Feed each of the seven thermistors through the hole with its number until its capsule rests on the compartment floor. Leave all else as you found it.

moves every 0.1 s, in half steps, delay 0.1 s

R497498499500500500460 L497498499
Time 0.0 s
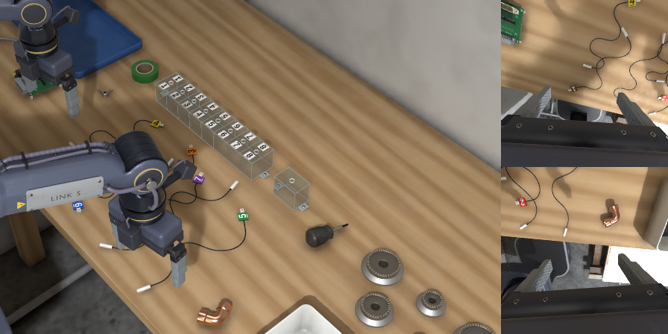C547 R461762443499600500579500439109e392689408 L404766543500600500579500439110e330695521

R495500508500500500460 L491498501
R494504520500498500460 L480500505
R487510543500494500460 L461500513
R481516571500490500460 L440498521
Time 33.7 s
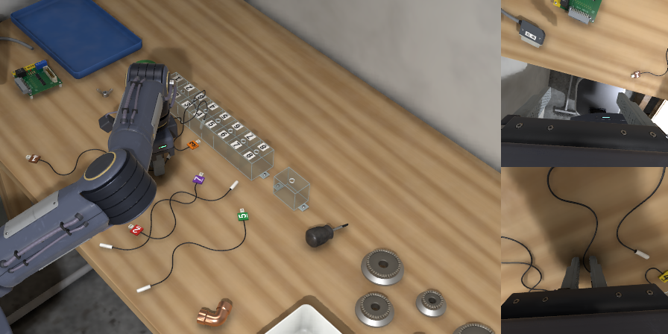C547 R454800531500600500460500592015e450728454 L358766559500600500579500439110e293689518

R497500499500500500497
hold
R497500499500500500497
hold
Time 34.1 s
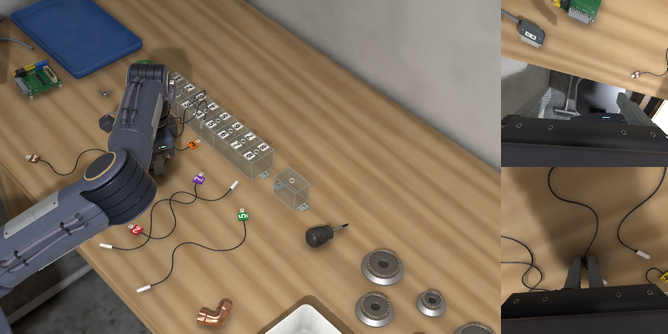C547 R454800531500600500460500592010e450728454 L358766559500600500579500439110e293689518

R500500500500500500497
hold
R500494500503502501500
R500484500507506500500
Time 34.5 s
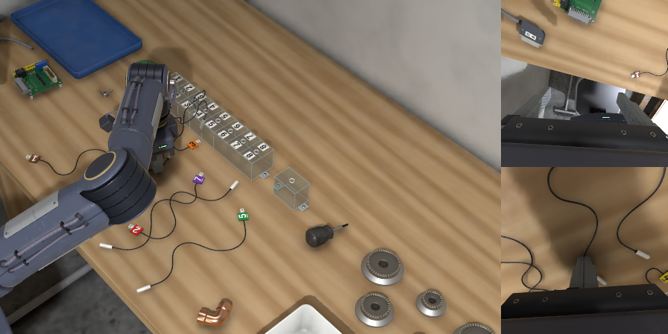C547 R454800531500600500460500592000e450728454 L358766559500600500579500439110e293689518

R503464501514514500500
R507440503523522500500
R511424507532532502500
R517420508536542506500
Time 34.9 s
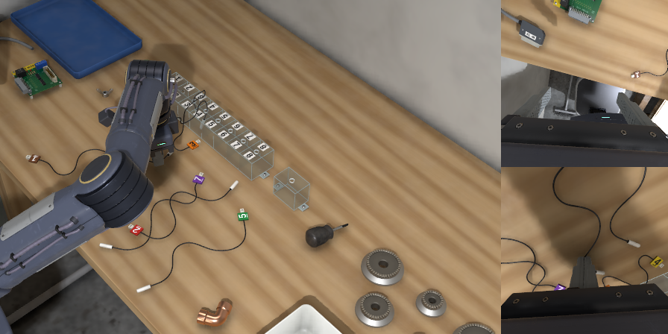C547 R455794532500600510469491595000e449724448 L358766559500600500579500439110e293689518

R524424511538550512500
R527438514536554516500e493482450
R529450517535556518500
R531460519534554524500
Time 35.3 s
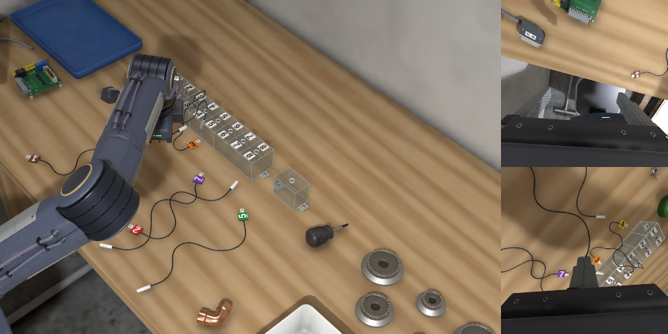C547 R460778534502594535504465594000e446717436 L358765559500600500579500439110e293689518

R532466518531554528500
R534472517531554530500
R535478518530554533500
R535480518529550536500
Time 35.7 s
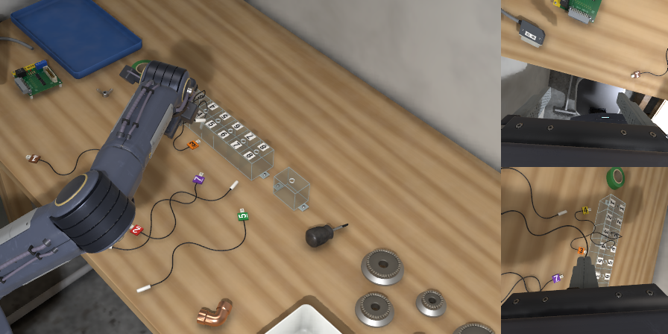C547 R467771538503583555547450573000e445716430 L358766559500600500579500439110e293689518

R535482518530550540500
R535482518531548542500
R535484518529544543500
R535486518530542545500
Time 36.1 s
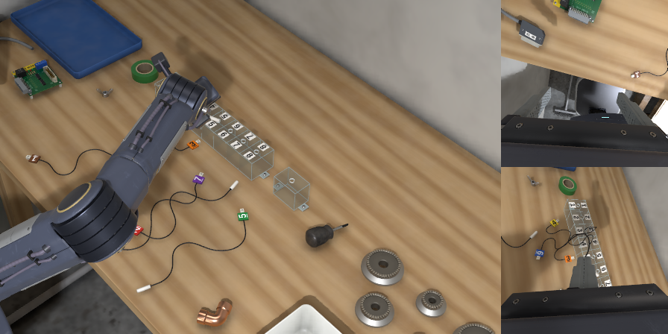C547 R475768542503571570582457539000e446717427 L358766559500600500579500439110e293689518

R536490520531540549500
R536492520531536549500
R535500518530532548500
R534506517528528544500
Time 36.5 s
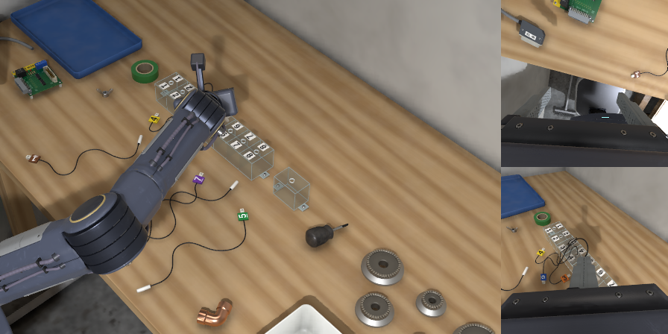C547 R483766547504556583599485506000e450723426 L358766559500600500579500439110e293689518

R528514515522522536500
R522520512517516527500
R514520508512510519500
R508514505506504510500
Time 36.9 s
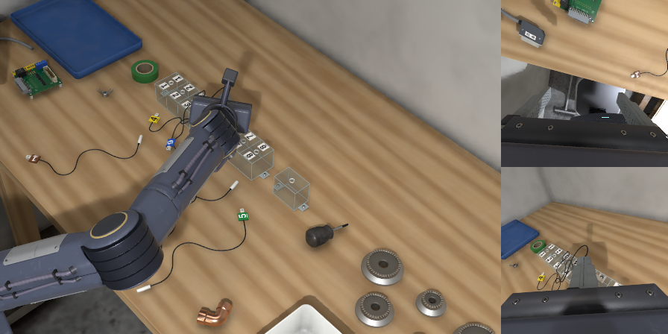C547 R489769550505543590598513488000e455732426 L358766559500600500579500439110e293689518

R502506503505502504500
hold
R497498499500500500500
R497498499
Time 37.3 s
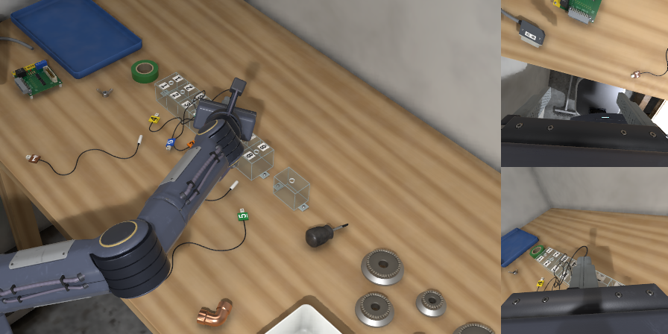C547 R491771551505539592597519487000e457736426 L358766559500600500579500439110e293689518

hold
hold
hold
hold
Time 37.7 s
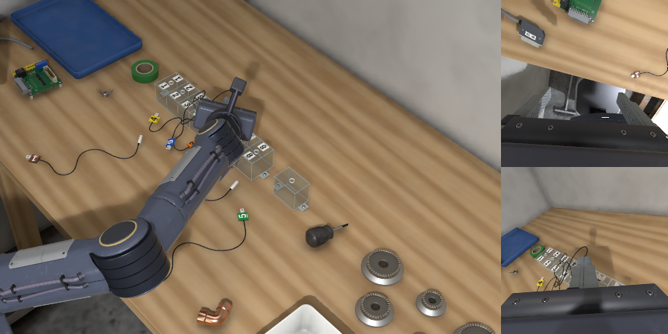C547 R491771551505540592597519487000e457736426 L358766559500600500579500439110e293689518

hold
R497498499500500504500
R496500498501500509500
R493502497502500518500
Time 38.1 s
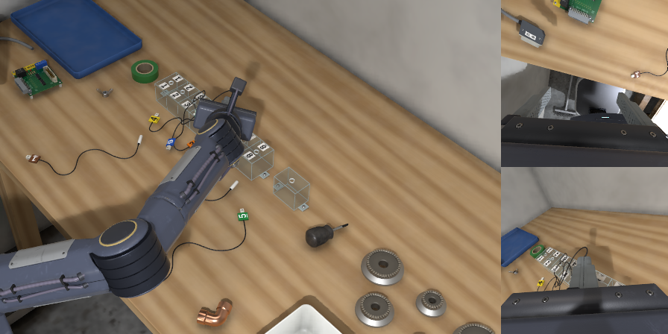C547 R490771551504540592597520487000e457736426 L358766559500600500579500439110e293689518

R491504496503500527500e511526498
R491504496504498528500e511528498
R492504495503498527500e507520500
R493502497503500520500e506512501
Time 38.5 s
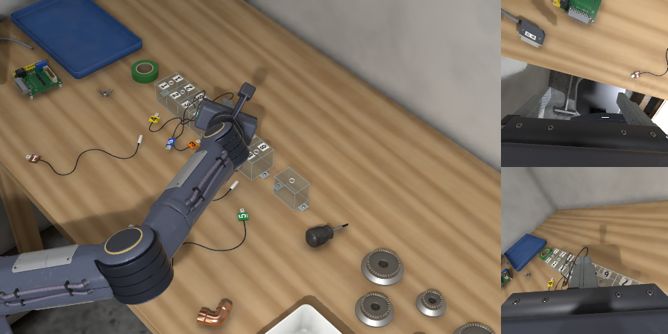C547 R489772550498539592592536487000e459740425 L358766559500600500579500439110e293689518

R493500500500500512500
hold
R497498499501500502500
hold
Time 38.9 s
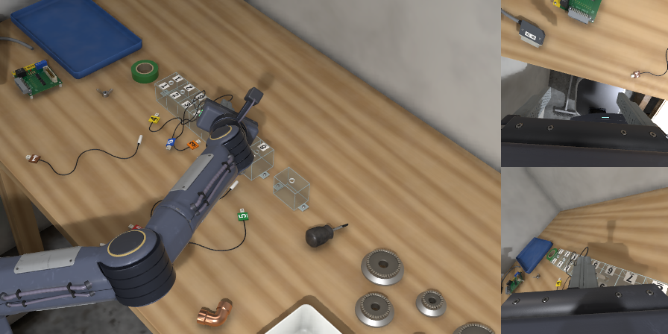C547 R489773550493538592588545488000e459741425 L358766559500600500579500439110e293689518

hold
hold
hold
hold
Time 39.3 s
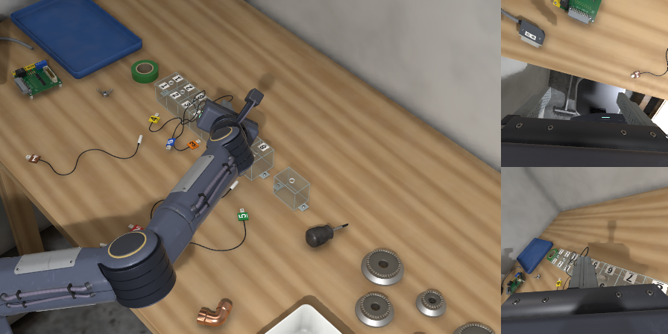C547 R489773550493537593588546488000e459741425 L358766559500600500579500439110e293689518

R496496500
hold
hold
hold
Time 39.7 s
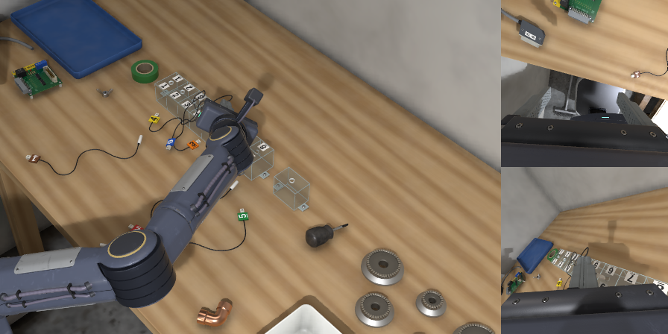C547 R488773550493537593588546488000e459741425 L358766559500600500579500439110e293689518

hold
R500500500
hold
R502502499
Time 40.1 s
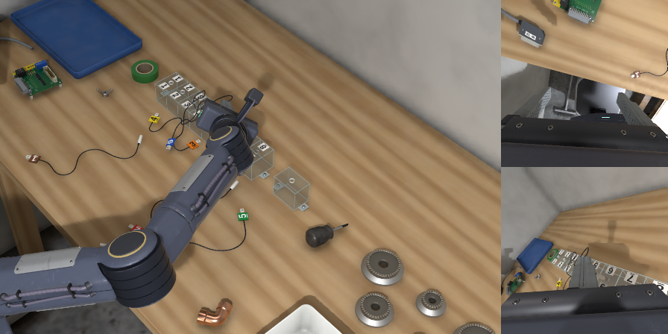C547 R489773550493537593588546488000e459741425 L358766559500600500579500439110e293689518

R502500499
R502502499
R500504500
R500506500
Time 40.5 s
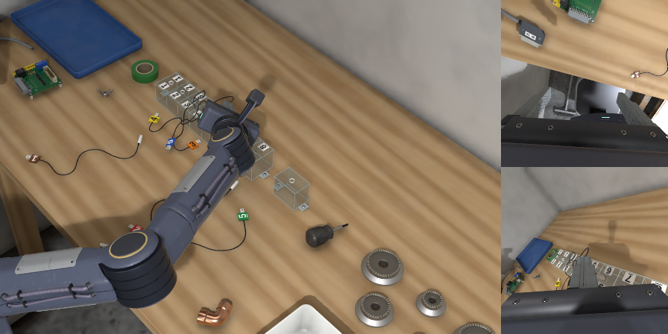C547 R489774550493537593588546488000e460742425 L358766559500600500579500439110e293689518

R500504500
R499504498
R499506498
R501508497
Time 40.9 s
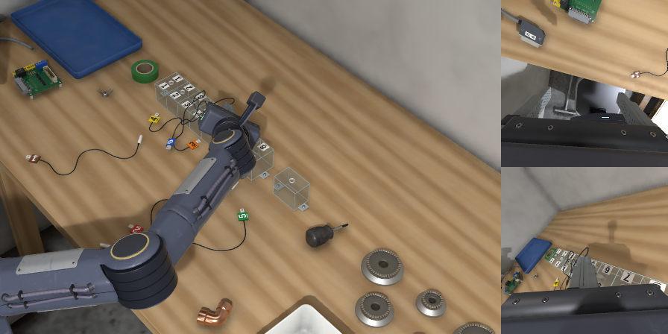C547 R490775550493537593588546488000e460743426 L358766559500600500579500439110e293689518

R502506499
hold
hold
hold
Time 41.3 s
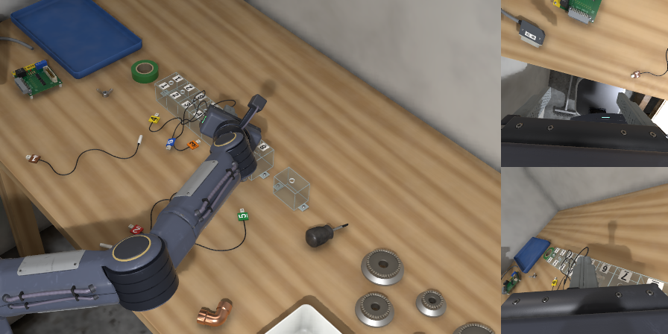C547 R490776550493537593588545488000e460744426 L358766559500600500579500439110e293689518

R499502498499500498500
R503508498499500494500
R506516499500500488500
R508522497498500482500
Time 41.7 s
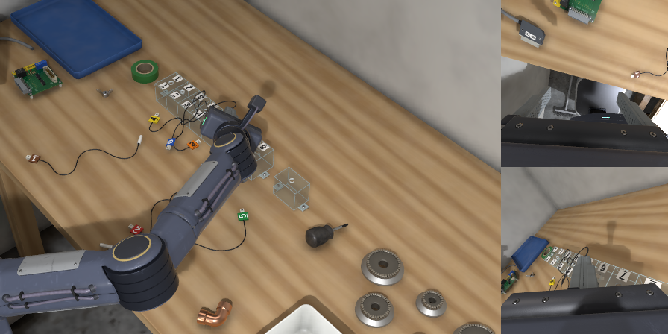C547 R491778550494538592590543488000e460744426 L358766559500600500579500439110e293689518

R505524497497500476500
R502520496495500470500
R501518497495500470500
R499512498496500474500
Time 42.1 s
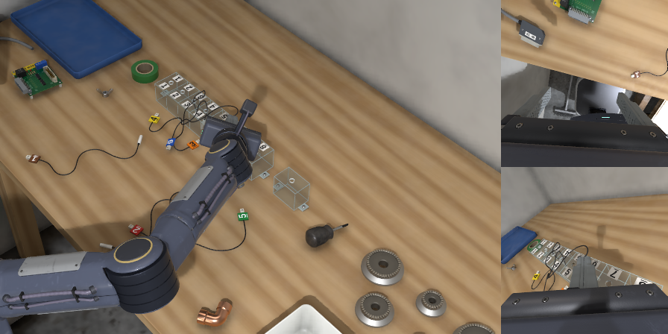C547 R492783550501540592596525487000e461745425 L358766559500600500579500439110e293689518

R497508499497500483500
R497504499498500489500
hold
hold
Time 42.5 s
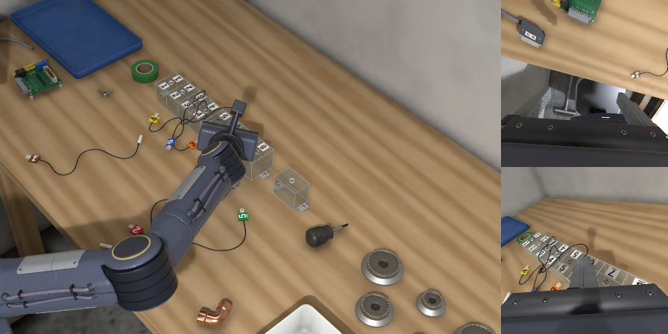C547 R492785550506542591598514487000e460743425 L358766559500600500579500439110e293689518

hold
hold
hold
hold
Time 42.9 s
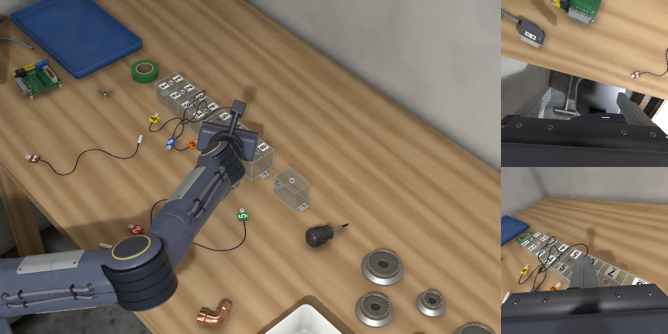C547 R492785550506542591598514487000e460743425 L358766559500600500579500439110e293689518

R497498499499500498516
hold
hold
hold
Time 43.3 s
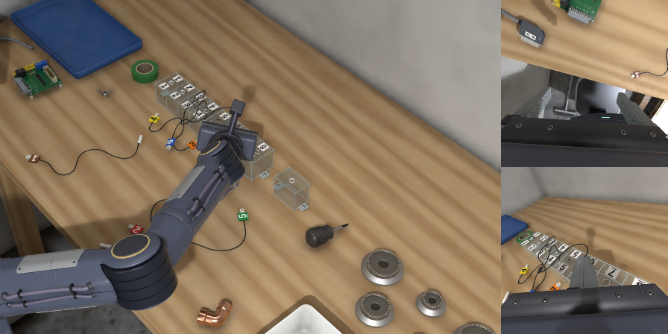C547 R492785550506542591598514487007e460743425 L358766559500600500579500439110e293689518

hold
hold
R498496497498500501500
R498492489491500501500
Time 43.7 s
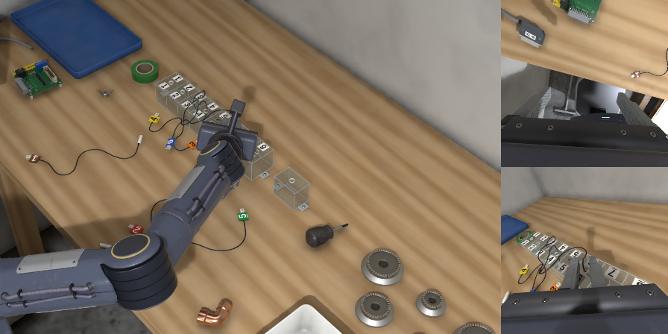C547 R492785550506542591598514487015e460743425 L358766559500600500579500439110e293689518

R493486478480498498500
R484478467465494493500
R472474463453488485500
R456470471449474471500
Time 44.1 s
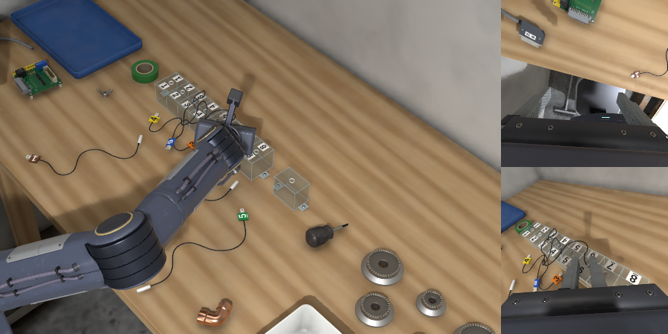C547 R490782545505557582599509488015e456732427 L358766559500600500579500439110e293689518

R444476483450460461500
R440480490455450458500
R442486494461446461500
R443490496464440461500e489490531
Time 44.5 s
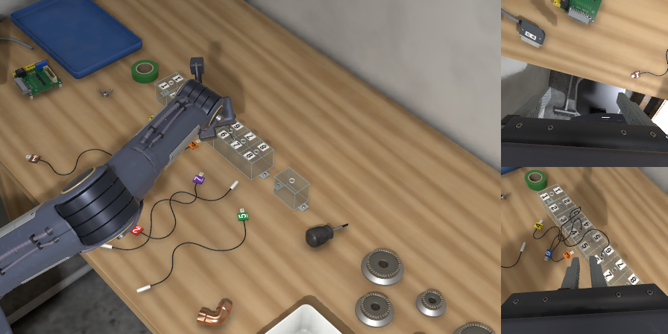C547 R479777541504580559596481519015e446717434 L358766559500600500579500439110e293689518

R447494495469438465500
R450498496473436468500
R450500496474432469500
R451502497476430473500
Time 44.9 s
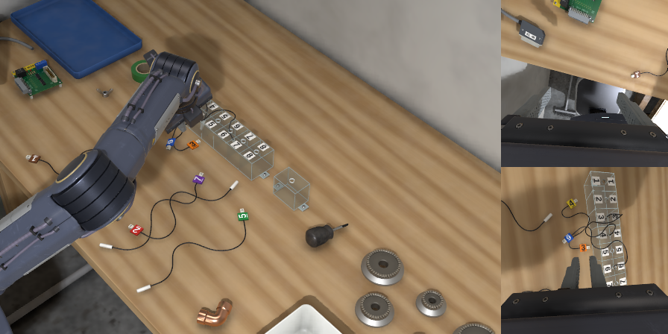C547 R469777540503591542570468564015e444715440 L358766559500600500579500439110e293689518

R453504496477428474500
R455506495481430477500
R455506495480428479500
R455508495479426482500
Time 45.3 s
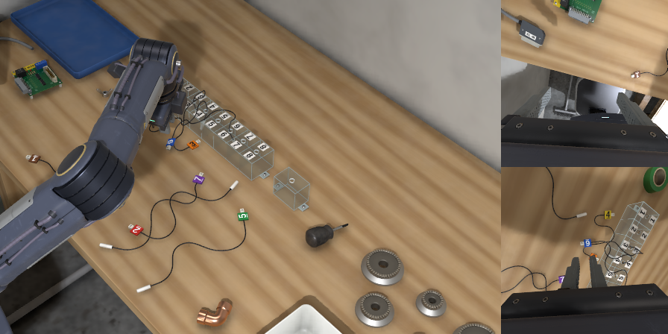C547 R459778539502596528521472594015e444716445 L358766559500600500579500439110e293689518

R455512495481426484500
R453516496480426487500e507520531
R450522496479426489500
R450534496481430493500
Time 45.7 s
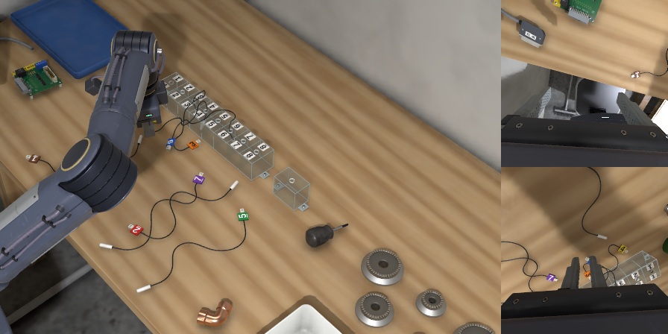C547 R449781539501599514466487593015e444718451 L358766559500600500579500439110e293689518

R455538495483438496500
R462540496485450498500
R470536497488464500500
R479528497493480500500
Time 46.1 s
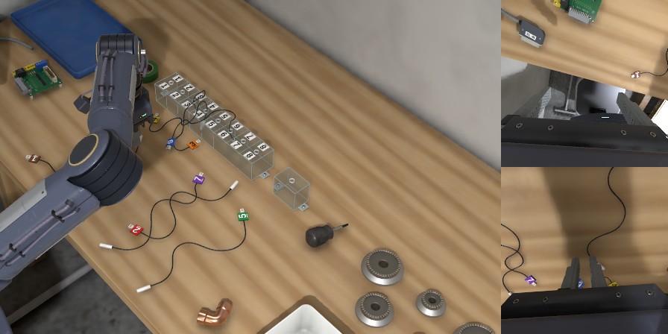C547 R441789538500600502430499572015e445722458 L358766559500600500579500439110e293689518

R489516497497490499500
hold
hold
R499498498
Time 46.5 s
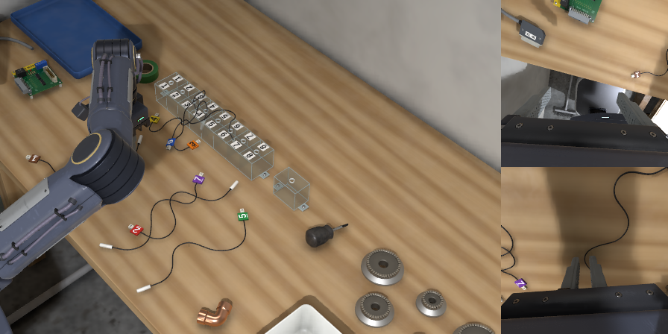C547 R439792538500600500426500567015e445724460 L358766559500600500579500439110e293689518

hold
R500502500
R502510503
R505520508
R509530511
R508532509
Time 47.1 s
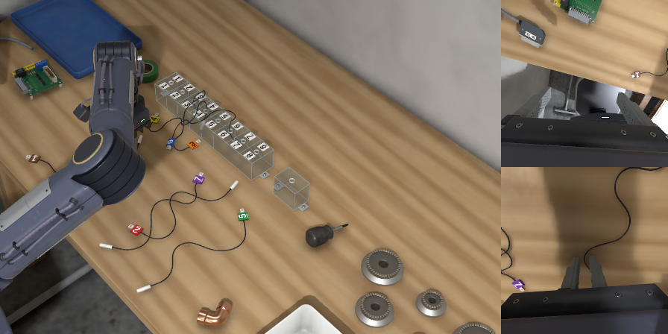C547 R439795539500600500426500567015e446725461 L358766559500600500579500439110e293689518

R503526505
R500516500
hold
hold
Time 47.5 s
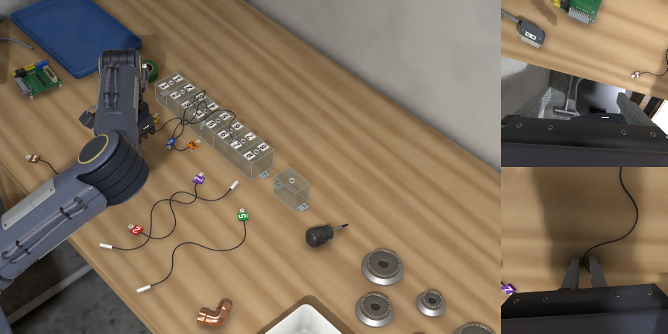C547 R441800540500600500426500567015e447728463 L358766559500600500579500439110e293689518

R499500498500500500497
hold
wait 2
R499500498500500500497
hold
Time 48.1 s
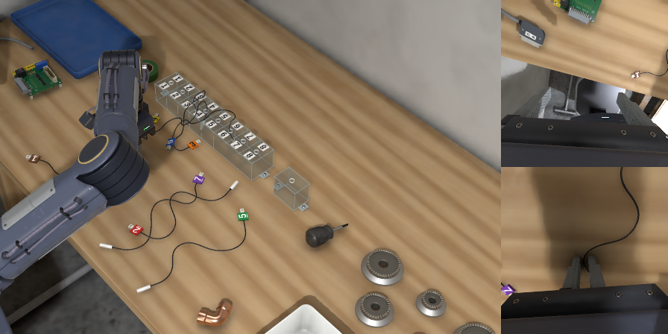C547 R441800540500600500426500567012e447728463 L358766559500600500579500439110e293689518

R497500499500500500497
hold
R499500498500500500497
hold
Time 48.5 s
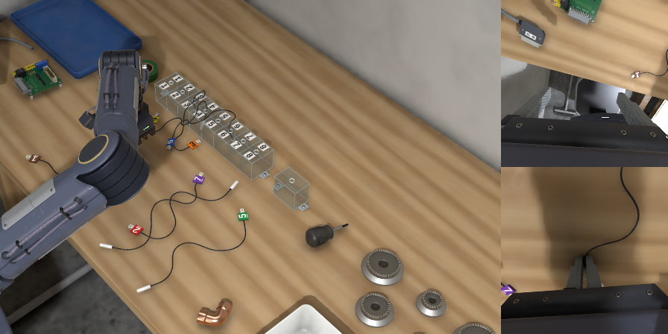C547 R441800540500600500426500567005e447728463 L358766559500600500579500439110e293689518

R500500500
R501492502504502500500
R500482504510508501500
R501460506517518504500e504486472
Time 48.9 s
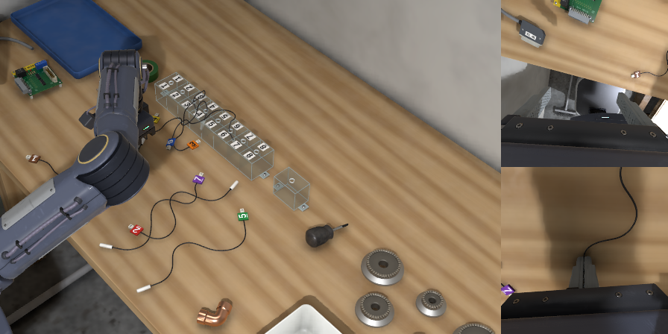C547 R441800540500600501426500567000e447728463 L358766559500600500579500439110e293689518

R504442510525528506500e502478458
R506430517531538509500e498472452
R508428524533548512500e495472451
R509436530534554517500
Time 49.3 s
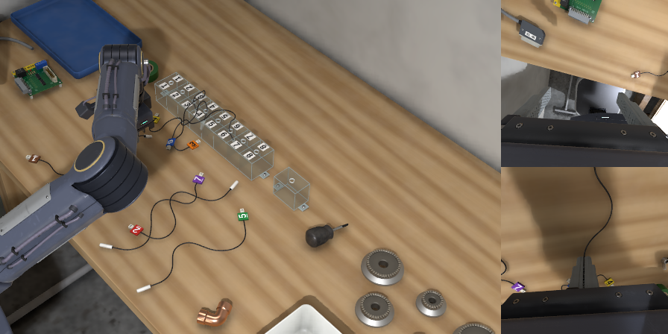C547 R441790543498598517441485579000e447723455 L358766559500600500579500439110e293689518

R510448531532554520500
R512458535529556527500
R512466538528556530500
R513474536525554532500
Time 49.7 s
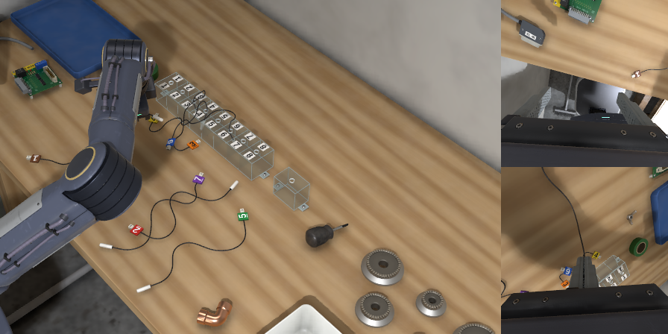C547 R444778550495591540479459589000e446719448 L358766559500600500579500439110e293689518

R512478538523552533500
R513480539521552537500
R514482541520552539500
R513484539521550541500
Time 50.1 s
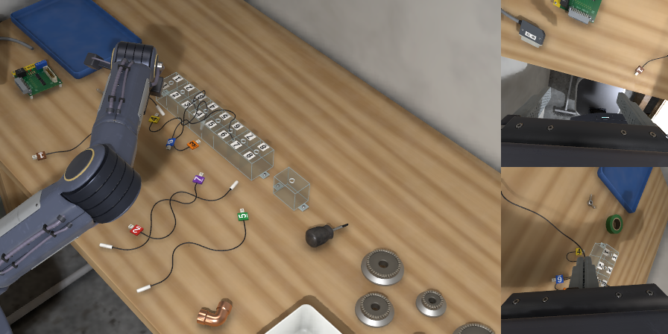C547 R447773558493582557526446580000e446719447 L358766559500600500579500439110e293689518

R513484539520548544500
R513486539520546547500
R513486539520544547500
R513486539521542548500
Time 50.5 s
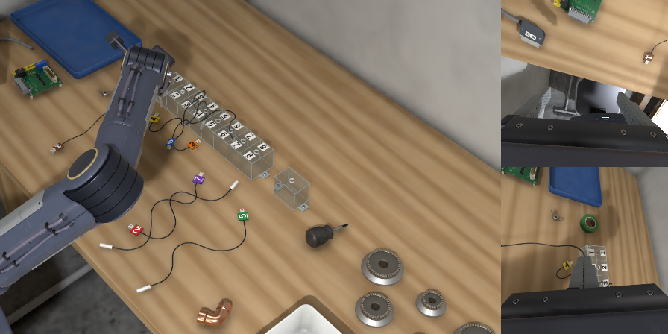C547 R450771567492570571568452556000e447720448 L358766559500600500579500439110e293689518

R514488541519540549500e515524512
R515490543518536552500e516530518
R515492543518534552500e514532519
R514498541517530550500e515536521
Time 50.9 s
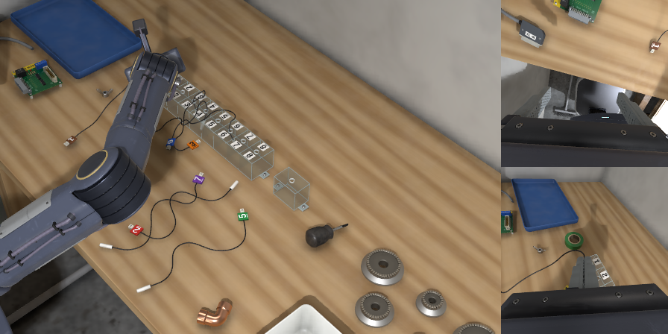C547 R453768576491557582594477527000e449724451 L358765559500600500579500439110e293689518

R513502539516524544500
R511508533514518534500
R508510528511512526500
R505508520508508516500
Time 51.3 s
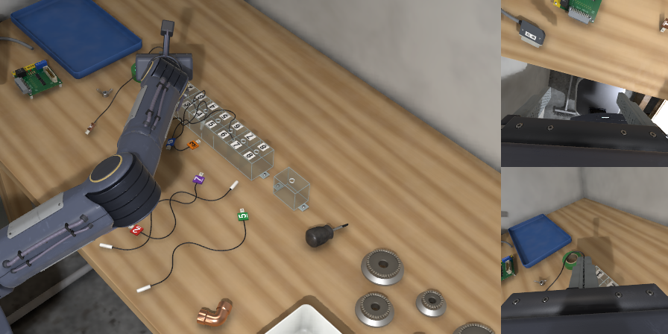C547 R456769585490544589599507507000e452732455 L358766559500600500579500439110e293689518

R505506511504504510500
R500502504502502503500
R498500501
hold
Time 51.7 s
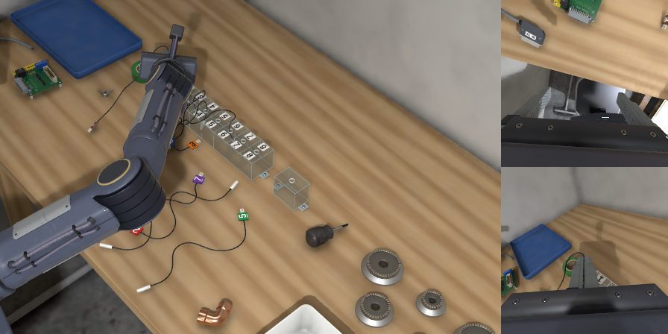C547 R457771588490540591599516504000e453736457 L358766559500600500579500439110e293689518

hold
hold
hold
hold
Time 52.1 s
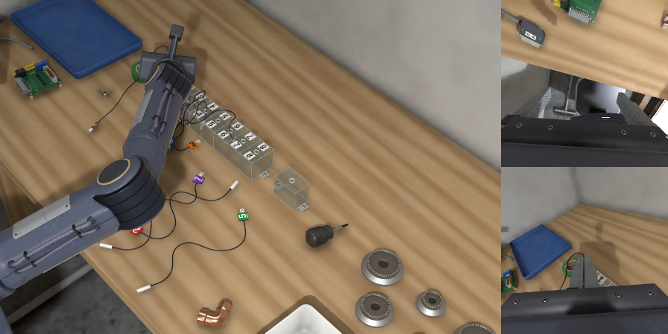C547 R457771588490540591599515504000e453736457 L358766559500600500579500439110e293689518

hold
R499498498502500496500
R499498498506498491500
R502498499510498482500
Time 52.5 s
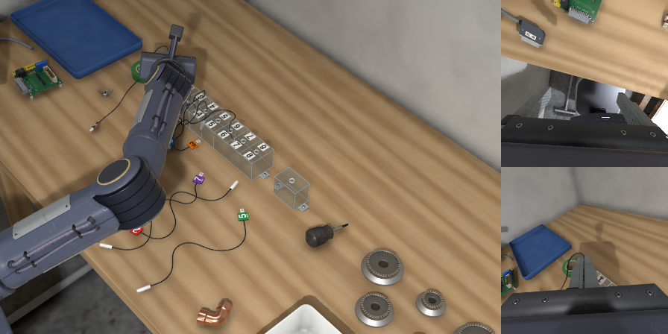C547 R457771588491540591599515504000e453736457 L358766559500600500579500439110e293689518

R502500499513498475500
R504498500517498471500
R503500498518498468500
R502500499518498468500
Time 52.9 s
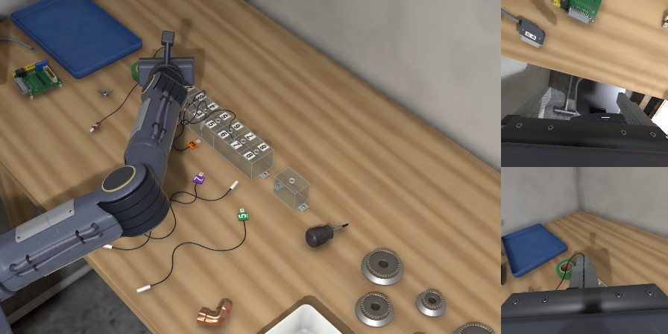C547 R458771588495532595600498506000e455739455 L358766559500600500579500439110e293689518

R502498499517498466500
R503498501514500470500
R503498501513502475500
R500500500510500482500
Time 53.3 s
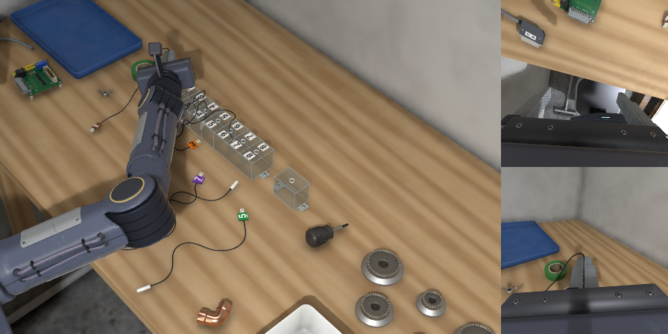C547 R459771588500521598596474506000e457743454 L358766559500600500579500439110e293689518

R501498497506500487500
R499498498
hold
hold
